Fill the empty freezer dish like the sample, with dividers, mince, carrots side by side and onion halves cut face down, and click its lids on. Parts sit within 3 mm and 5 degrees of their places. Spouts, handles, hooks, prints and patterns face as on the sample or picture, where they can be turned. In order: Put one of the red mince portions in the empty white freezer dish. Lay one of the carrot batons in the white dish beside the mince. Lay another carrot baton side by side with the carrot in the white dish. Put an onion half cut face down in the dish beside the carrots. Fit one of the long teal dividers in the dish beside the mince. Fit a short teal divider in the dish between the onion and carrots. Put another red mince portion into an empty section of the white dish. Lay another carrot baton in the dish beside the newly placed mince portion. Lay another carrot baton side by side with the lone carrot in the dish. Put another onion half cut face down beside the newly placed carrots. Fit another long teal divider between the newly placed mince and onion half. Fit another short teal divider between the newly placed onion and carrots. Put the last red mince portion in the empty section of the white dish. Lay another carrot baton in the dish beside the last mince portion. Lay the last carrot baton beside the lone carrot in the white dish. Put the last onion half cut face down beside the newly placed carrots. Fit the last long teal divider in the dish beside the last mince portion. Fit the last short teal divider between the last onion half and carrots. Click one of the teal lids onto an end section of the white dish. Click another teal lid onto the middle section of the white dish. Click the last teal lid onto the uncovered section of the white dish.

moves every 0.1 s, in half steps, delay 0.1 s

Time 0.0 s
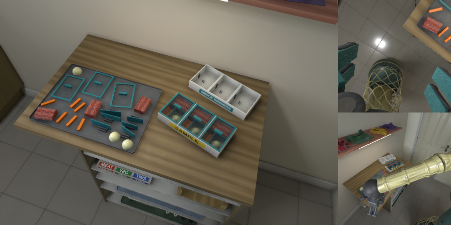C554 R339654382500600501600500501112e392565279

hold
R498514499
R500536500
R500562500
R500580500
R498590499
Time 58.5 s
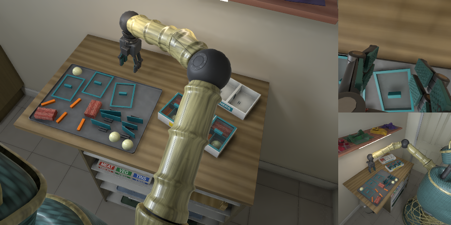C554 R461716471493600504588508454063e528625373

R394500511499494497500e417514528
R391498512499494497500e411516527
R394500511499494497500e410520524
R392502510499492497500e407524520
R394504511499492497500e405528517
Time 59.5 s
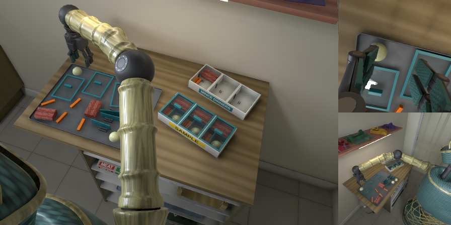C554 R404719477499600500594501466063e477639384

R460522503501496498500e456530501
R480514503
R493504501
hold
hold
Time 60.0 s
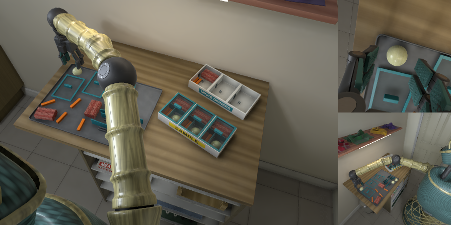C554 R395723478500600500595500469063e466646384

hold
R502500501
R504500500
R504500500
hold
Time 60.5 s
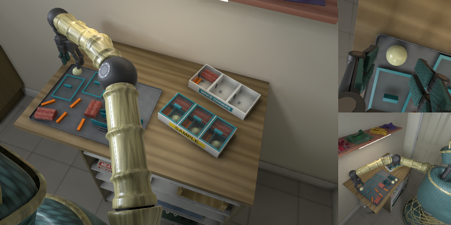C554 R395723478500600500595500469063e467646384

hold
hold
R504514500500500500493
R506530501
R506536501
R502534501
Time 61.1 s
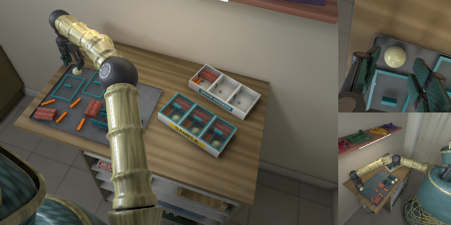C554 R396726478500600500595500469056e467647384

R498530499
R498526499
R500516500
R501508498
hold
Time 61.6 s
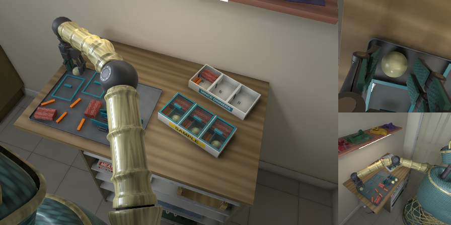C554 R396734479500600500595500469056e467651385

R500500500
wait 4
R498498499
hold
R499498497
hold
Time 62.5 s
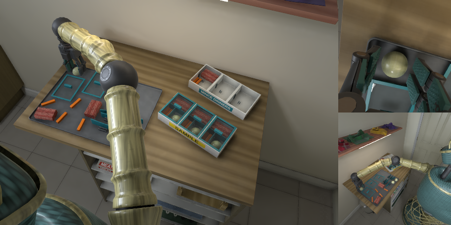C554 R396734479500600500595500469056e467651385

R500500500
hold
R498500499500500500477
hold
hold
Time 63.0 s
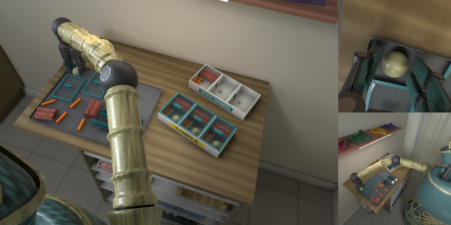C554 R396734478500600500595500469047e467651385

hold
hold
hold
R500478500
R503456499e510478494
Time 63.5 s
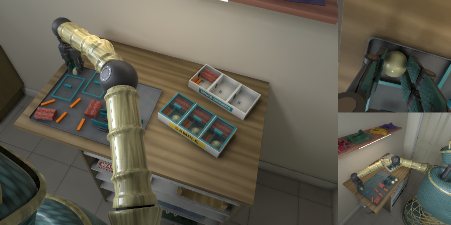C554 R396734478500600500595500469035e467651385

R517436498500498500500e524464493
R534430496500492500500e541456492
R564434496499486502500
R587450490496482503500
R601464489496478503500
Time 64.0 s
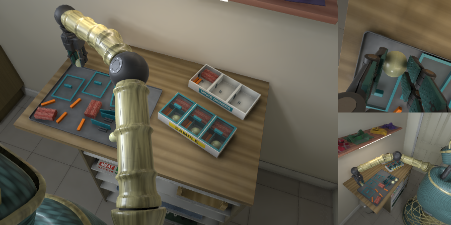C554 R406717477499600500597501476035e475641384

R605478486496478503500e602470492
R607488487496478503500e604480488
R613494488496478503500e602486487
R613498488496480503500e594490485
R611498488496480503500e591492483
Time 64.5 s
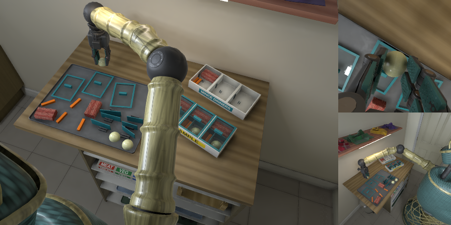C554 R435713474497600497600503496035e503632381

R610498487497478501500e586498483
R609498488497478501500e581500480
R609500488496478500500e578504478
R609500488496480500500e574504476
R609500488497480501500e572504475
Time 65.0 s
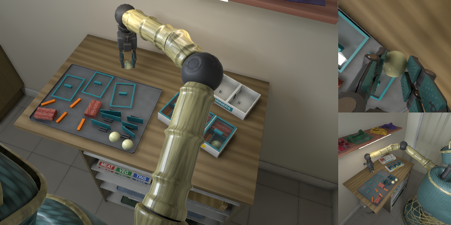C554 R465713471497600494599504516035e526631376

R607500487497478501500e569504474
R610498487496478500500e566508474
R610500487496480500500e563508472
R609500488496478500500e559508471
R607498487496478500500e555510473
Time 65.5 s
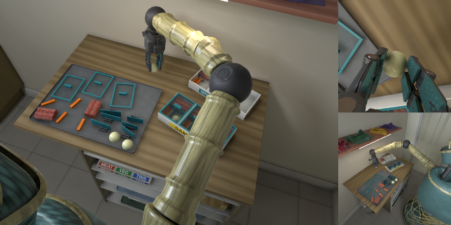C554 R494713468498599490594506535035e546633368

R609498488496478500500e554510472
R609500488497480501500e548508474
R609502488497480501500e547510471
R607502487496478498500e544514474
R609506488496478498500e543518475
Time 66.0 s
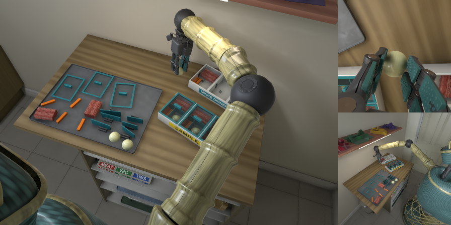C554 R524713465499599486584508553035e560635361

R606510489496480498500
R595514488496480498500
R580518491498480499500
R561522492498484499500e521520491
R541520495498488499500
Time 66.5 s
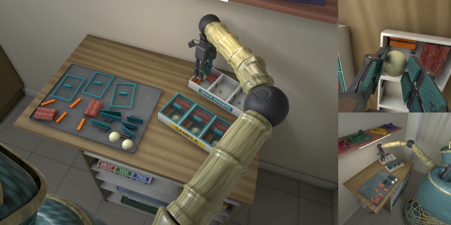C554 R550717462502599484573509568035e570639355

R522514498
hold
hold
hold
hold
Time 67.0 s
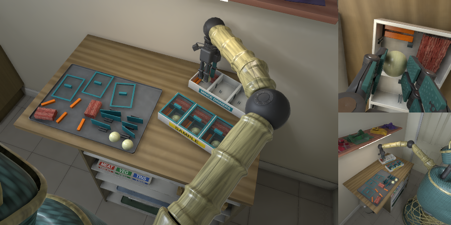C554 R554720461503599483570509570035e572642355

hold
hold
R497498501
hold
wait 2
R499512497
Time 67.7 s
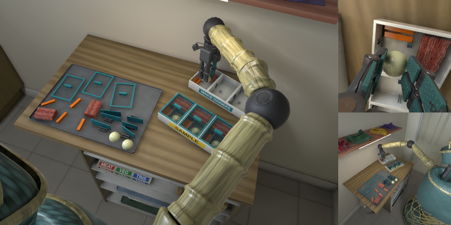C554 R554720462503599483570509570035e571642355

R499528493
R500542491
R502544492
R501538494e507516499
R498528495e507516499
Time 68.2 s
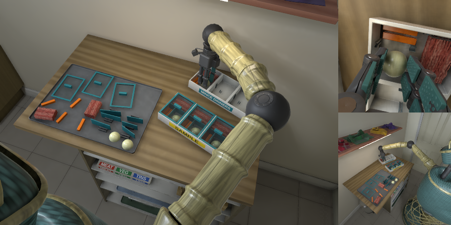C554 R554728460504599483570509570035e573644355

R498518495e505510498
R499508497e503506499
R500502500
hold
hold
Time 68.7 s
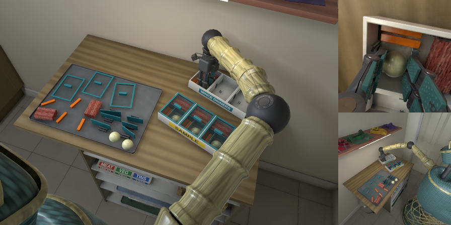C554 R554732459503599483570509570035e574647355

hold
R498498499500500500504
hold
hold
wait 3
R499480502
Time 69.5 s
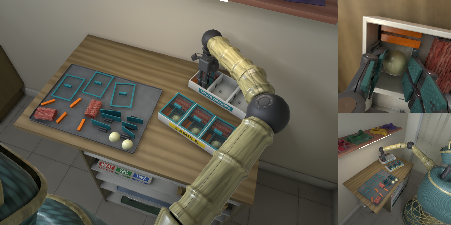C554 R554732459503599483570510570039e574647355

R497458505
R488436505
R474432497e494468494
R446446478500498500500e503470486
R422466460500494500491e507466479
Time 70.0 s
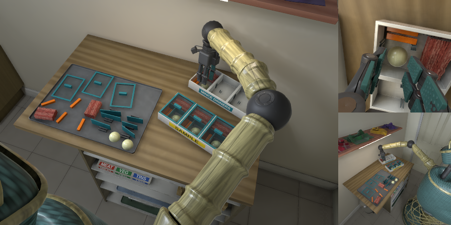C554 R552721460503599483570509570039e572641354

R407480450503492499500e508468477
R403486448504492500500e509472480
R405494449504490502500e504476484
R405498449503490504500e500480491
R403500448503490504500e497482494
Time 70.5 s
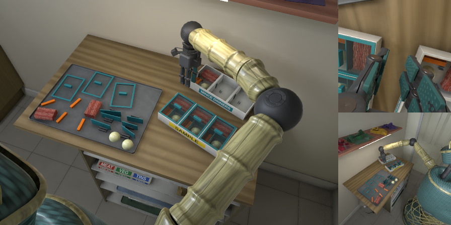C554 R528715447505599487565507576030e574633349

R403500448503488504500e493482496
R403498448504488502500e490484501
R402498449504490502500e486484504
R403500448503490504500e483484507
R403502448503490504500e478486511
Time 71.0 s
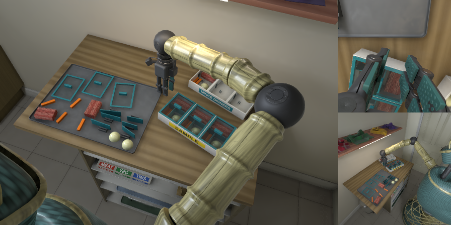C554 R503715434505599491557505582030e572628348

R402500449503490504500e475484513
R404498450503490504500e471484516
R405498449504488502500e470484518
R405500449504488502500e466486520
R405502449503490504500e461486522
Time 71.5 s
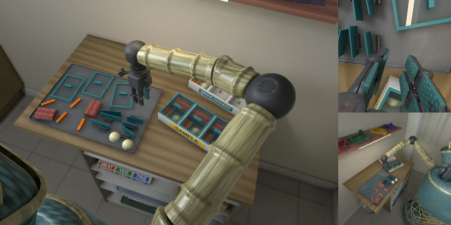C554 R477715420504600495548503587030e565623351

R404504450503490504500e458486523
R404506450503490504500e453488527
R407510450503490504500e451490528
R417518455503490504500e453496527
R430522462503490504500e457500525
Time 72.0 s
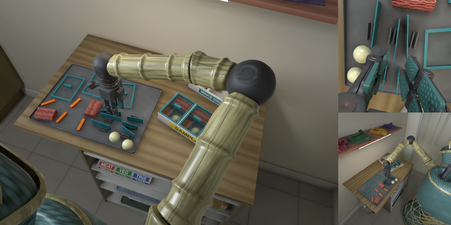C554 R451717406502600498540501592030e552619358

R445524470503492504500e465504522
R463520480501494503500e477506517
R481512490e488506509
R493504496e496504503
hold
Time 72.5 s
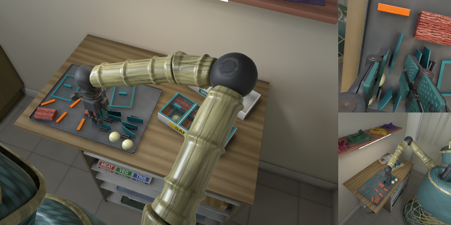C554 R439722399500600500534500594030e544619363

R500500500
hold
hold
R503500499
hold
hold
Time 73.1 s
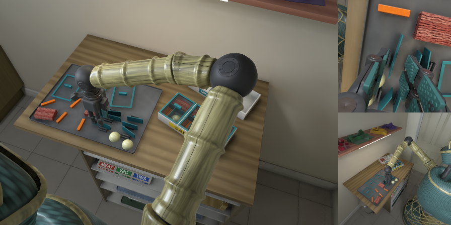C554 R439722399500600500534500594030e544620363

hold
R494516503
R489530503
R490530501
R495520502
